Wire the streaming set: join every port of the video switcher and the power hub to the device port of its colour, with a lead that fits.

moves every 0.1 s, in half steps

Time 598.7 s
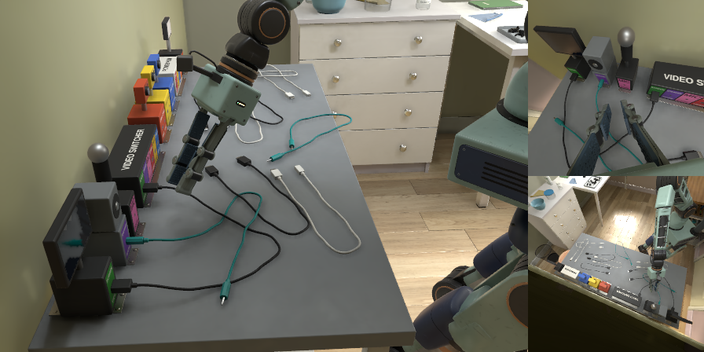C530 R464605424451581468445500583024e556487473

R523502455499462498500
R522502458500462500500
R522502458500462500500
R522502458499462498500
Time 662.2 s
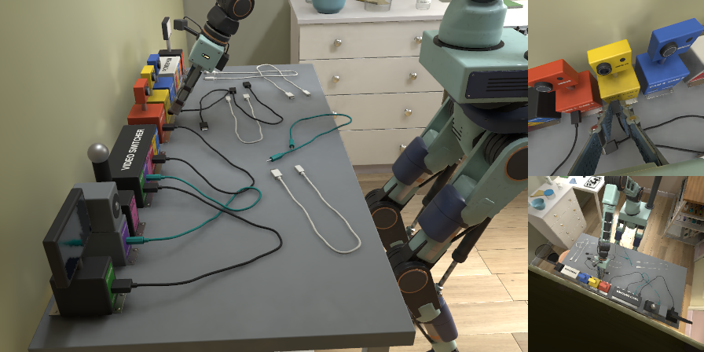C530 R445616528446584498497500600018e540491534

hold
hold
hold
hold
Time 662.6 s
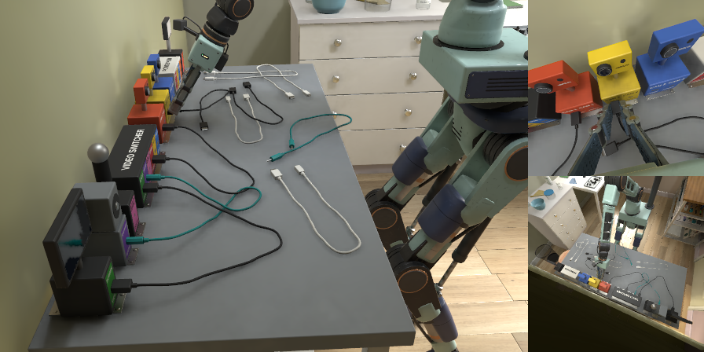C530 R444616528446584498497500600018e540491534

R486496500
R498496500
R504494501
R504494501
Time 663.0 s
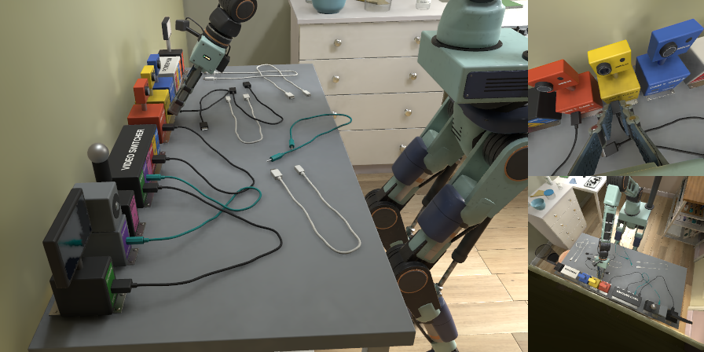C530 R445616528444583498497500600018e540490531

R504494501
hold
hold
R502494500500500502510
R502494500500500502506
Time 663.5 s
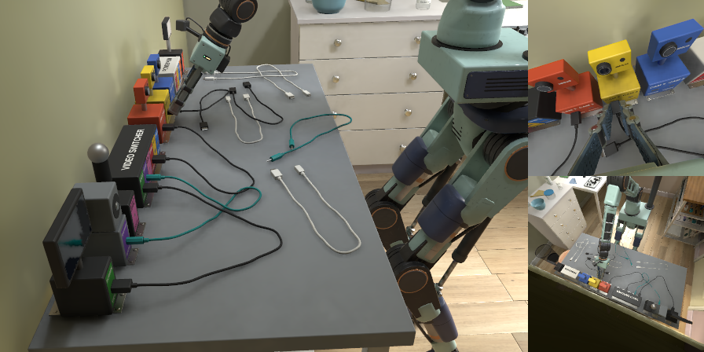C530 R445616528444582498497500600018e540490530

hold
R500500500
hold
hold
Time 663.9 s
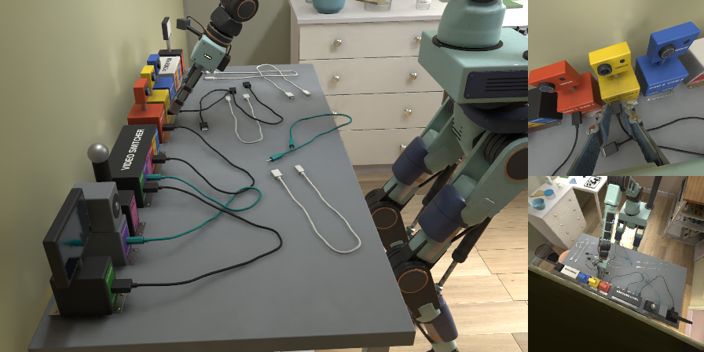C530 R445615528443582498497500600024e541490530

hold
hold
R508486499
R518470500
R528452502500492500500
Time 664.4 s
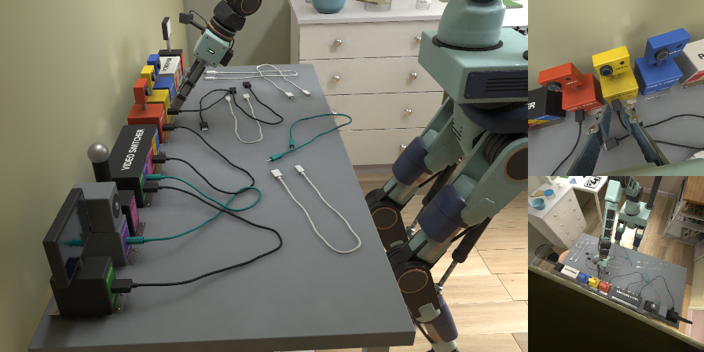C530 R447611528443582498496500600024e543487530

R534448501500482498500
R528466500500472498500
R518488498498464500500
R508504497498460500500
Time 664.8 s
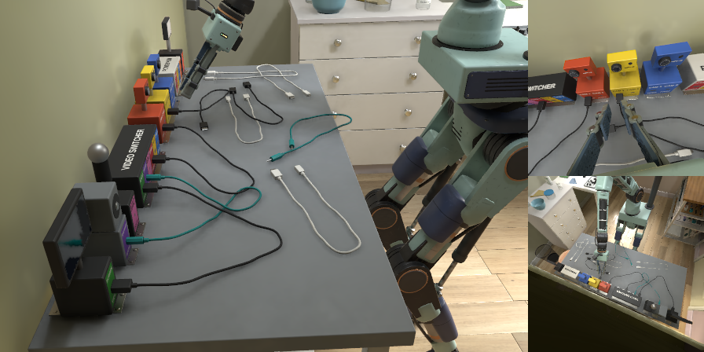C530 R453605528445582485475500597024e550483549

R506506499500460500503
R504506499500460500503
R506506499498460500500
R504506501498462502500
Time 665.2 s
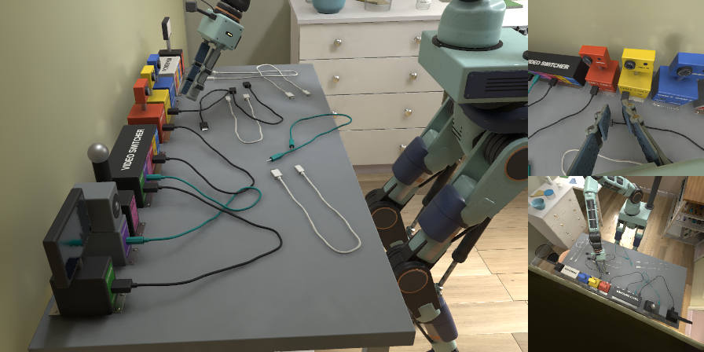C530 R454606528452583470448500585027e553496576

R505506497498462502500
R507508495498460500500
R506508499498460500500
R506508499500462502500
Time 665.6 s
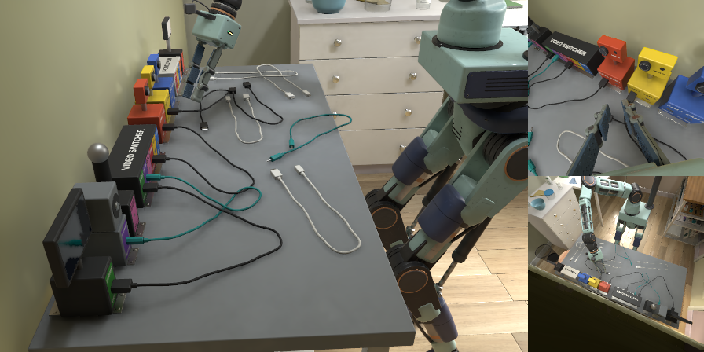C530 R455608527463582457425501566027e555515591

R506508497500462502500
R507510495500462500500
R506510497500462500500
R506508497500462500500e480556497
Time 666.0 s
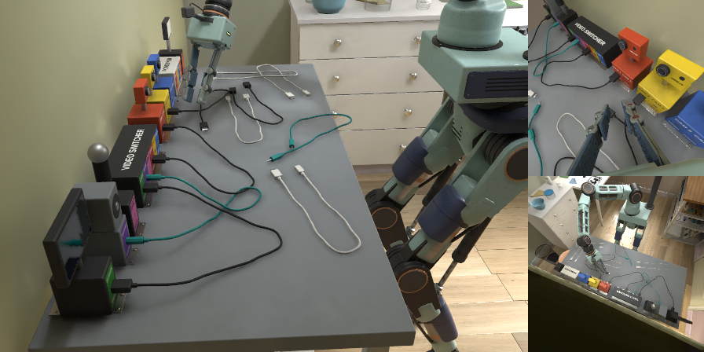C530 R457610527476582448409501542027e553528594

R506508497500460500503
R505510497500462500500
R505508497500462500500
R506508497500462500500
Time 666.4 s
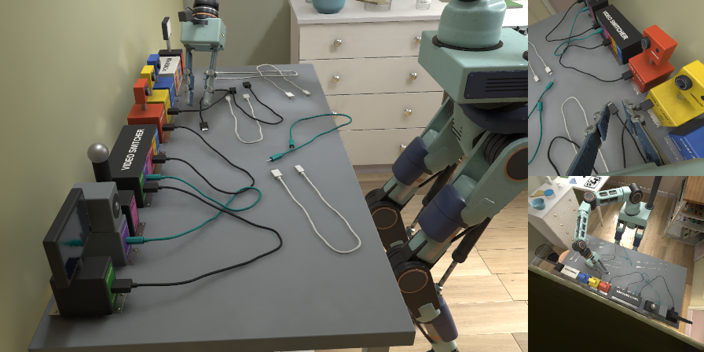C530 R458611526493582443401501513030e547537591

R506508497500462502500
R506508497500462502500
R506508497500464500500
R505508497500470500500
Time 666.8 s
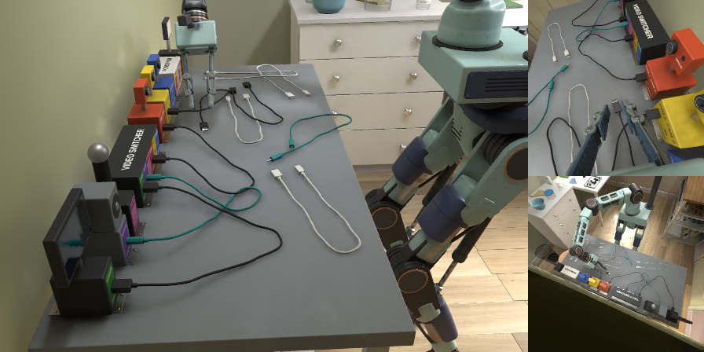C530 R460613525508582443401500486030e540542583

R502504498502476500500
R502502500502486500500
hold
hold
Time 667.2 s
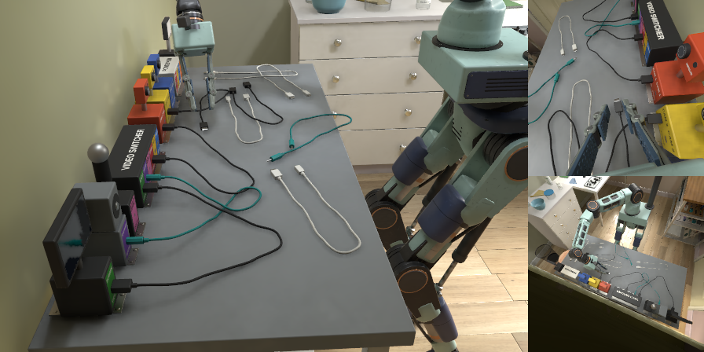C530 R460614525513582444403500477030e537543579

hold
hold
R501518494500502498496
R501534490
R499540490502502498500
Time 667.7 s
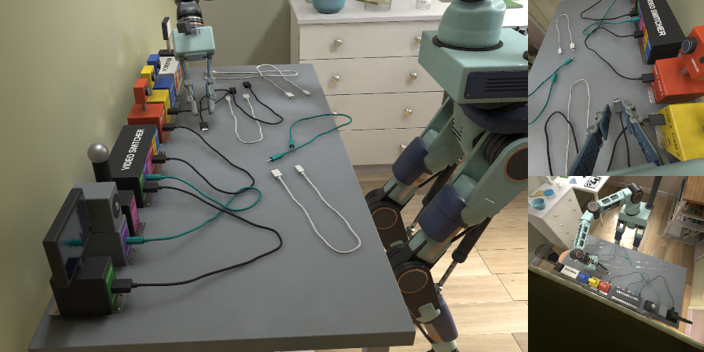C530 R460618524514582444402501478026e536545578

R501536494502502498500
R500522498e500518498
R500508500
hold
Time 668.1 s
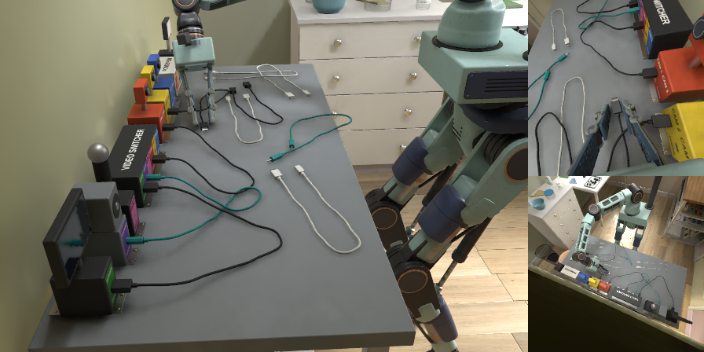C530 R460623524514582445402502479026e536548577

R500498500500500500492
hold
hold
hold
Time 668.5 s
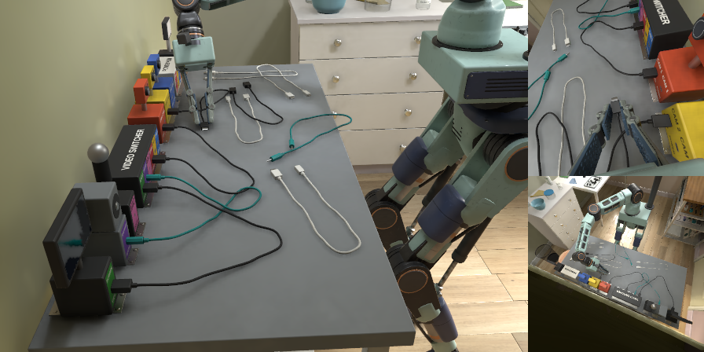C530 R460622524514582445402502479019e536548577

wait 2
R500502500
R500504500
R500508500
R500512500
R500514498
hold
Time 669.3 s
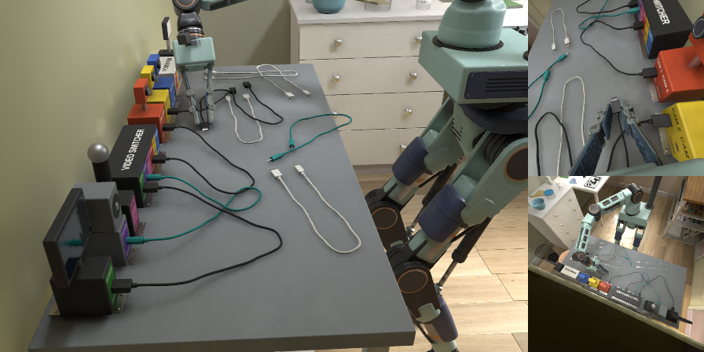C530 R460623524513582445402502479019e536549577

R500512498500500500490
R500510498500500500491
R500508498500500500491
R500506498
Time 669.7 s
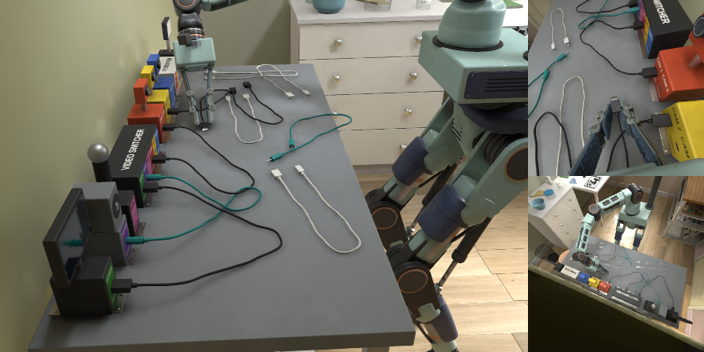C530 R460623524513582444402501479019e536549577

hold
hold
hold
hold
R500488498
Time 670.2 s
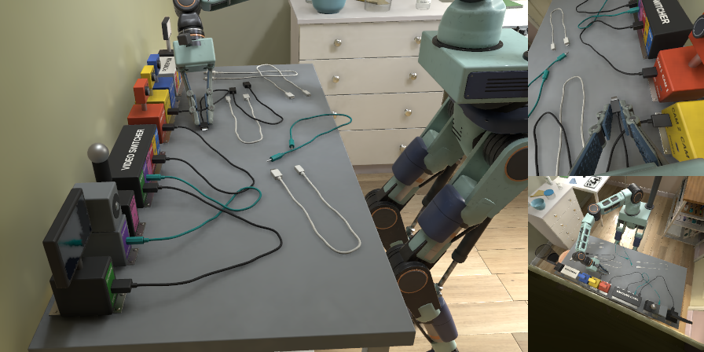C530 R460623524513582445402501479018e536549577

R500464498
R500430498502504498500
R501414494500508498500
R500426482500520500500e522454527
